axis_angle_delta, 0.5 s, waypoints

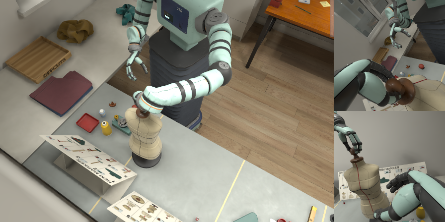R 383 104 402, 3 83 -56, 100 -4 0, 50, tips 13 8 105, 17 71 105, 3 70 105. L 524 290 483, 0 0 -100, 10 100 0, 23, tips 13 -21 104, 20 -58 106, 5 -56 105. Base. Camera 818 706 1263, -38 -37 -85, -73 68 3

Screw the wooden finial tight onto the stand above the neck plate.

right position: -0.1 0.1 0.0; rotation: 0.02 -0.98 0.21 0.1; gripper: 5.0; thumb: 0.0 0.0 0.0; index: 0.0 0.0 0.0; middle: 0.0 0.0 0.0
left position: 0.0 0.1 -0.1; rotation: 0.04 0.05 1.00 12.3; gripper: 2.2; thumb: -0.1 0.1 0.0; index: 0.0 -0.1 0.0; middle: 0.0 -0.1 0.0
base: 0.0 0.0 0.0
